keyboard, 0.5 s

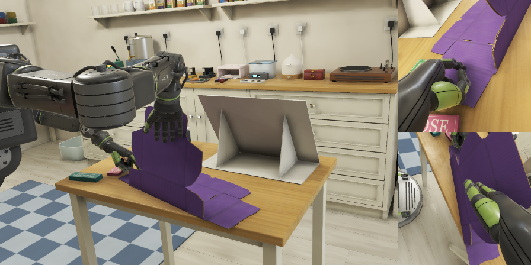R -127 318 931, -11 95 -30, -10 29 95, 31, tips 55 104 74, 27 145 95, 4 154 102, -17 145 97, -39 123 85. L -310 532 1265, 6 94 -34, -100 5 -5, 0, tips 33 -78 94, 29 -110 121, 5 -40 64, -10 -38 59, -22 -38 54. Base. Camera 1335, -2 29 96, 100 8 0

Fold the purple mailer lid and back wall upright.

R> a18 r1 s35 i1 q3 j1 x1 little -1 0 0
